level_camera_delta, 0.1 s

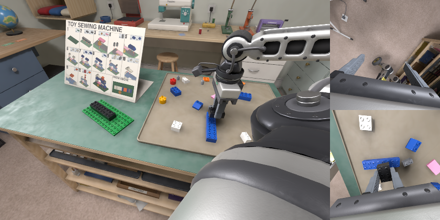R 174 327 359, 1 100 0, 8 0 100, 30. L -511 284 -250, 0 100 0, -5 0 100, 110. Base. Head -47 42. Camera 407, 0 67 74, 100 0 0

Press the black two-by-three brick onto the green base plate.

R442499503500511501490 L500500500
